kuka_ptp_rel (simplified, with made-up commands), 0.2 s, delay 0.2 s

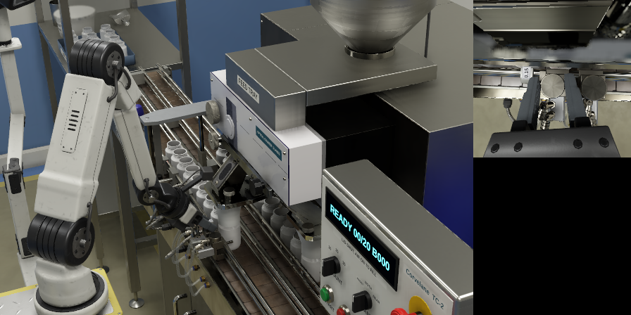R joints -42 26 139 46 -33 -15, 450 206 75, 69 10 -71, 14 -99 0, 27. Camera -10 -1203 1045, 31 82 -48, 93 -37 -4

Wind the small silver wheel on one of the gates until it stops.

PTP_REL {A1 2.10, A2 -0.40, A3 0.48, A4 -8.33, A5 0.84, A6 3.07}
GRIP(41.6)
